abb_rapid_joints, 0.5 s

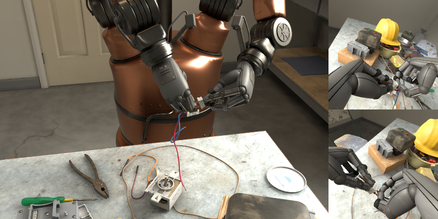R joints -2 31 9 106 -12 19 29, 516 -36 168, -21 49 -84, 97 -2 -25, 0, tips 14 33 90, 16 44 92, 5 38 52, -8 36 47. L joints -27 38 -31 117 113 44 -66, 518 -5 181, -1 -91 -42, -97 -8 21, 0, tips 13 -34 104, 20 -42 106, 5 -43 105, -8 -36 48. Torso joints 13. Camera 1094 -199 519, -85 15 -51, 18 98 0
T_ROB_R: MoveAbsJ [-1.8,30.8,8.7,105.9,-11.7,18.9,28.7], vmax, fine, tool0;
T_ROB_R: g_MoveTo 0.0;
T_ROB_R: Set_thumb [14.5,32.9,90.3];
T_ROB_R: Set_index [15.8,44.1,91.9];
T_ROB_R: Set_middle [5.4,37.6,52.4];
T_ROB_R: Set_ring [-8.3,35.7,46.6];
T_ROB_L: MoveAbsJ [-27.1,37.8,-30.8,117.2,113.5,44.4,-65.7], vmax, fine, tool0;
T_ROB_L: g_MoveTo 0.0;
T_ROB_L: Set_thumb [12.5,-33.7,104.4];
T_ROB_L: Set_index [19.8,-42.4,105.6];
T_ROB_L: Set_middle [4.9,-42.8,104.6];
T_ROB_L: Set_ring [-8.4,-35.8,47.6];
Set_torso [13.3];

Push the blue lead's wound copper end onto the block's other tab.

T_ROB_R: Set_thumb [15.0,39.0,87.0];
T_ROB_R: Set_index [16.7,38.8,88.9];
T_ROB_R: Set_middle [5.4,37.6,52.3];
T_ROB_R: Set_ring [-8.2,35.8,46.5];
T_ROB_L: MoveAbsJ [-26.9,37.8,-30.8,117.2,113.3,44.5,-65.7], vmax, fine, tool0;
T_ROB_L: Set_thumb [13.7,-41.1,101.8];
T_ROB_L: Set_index [20.1,-41.3,104.5];
T_ROB_L: Set_middle [4.8,-40.2,103.4];
T_ROB_L: Set_ring [-8.3,-35.8,47.7];
